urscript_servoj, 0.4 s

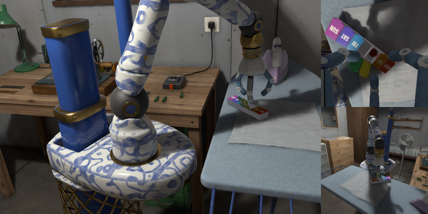R joints -46 15 14 109 -3 50 77, 284 373 943, 3 10 -99, 96 -28 0, 56, tips 0 -36 139, 31 18 139, -32 18 139. Torso joints 470. Camera 666 -634 1416, -56 71 -43, 81 58 -8
servoj([-0.7982, 0.2673, 0.2489, 1.9100, -0.0481, 0.8728, 1.3497])
rq_move(154)
set_thumb([0.000, -0.036, 0.139])
set_index([0.031, 0.018, 0.139])
set_middle([-0.032, 0.018, 0.139])
set_torso([0.470])

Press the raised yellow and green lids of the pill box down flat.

servoj([-0.7369, 0.0766, 0.2521, 2.0701, 0.1341, 0.6619, 1.3683])
rq_move(56)
set_thumb([0.000, -0.065, 0.146])
set_index([0.058, 0.033, 0.147])
set_middle([-0.058, 0.033, 0.147])
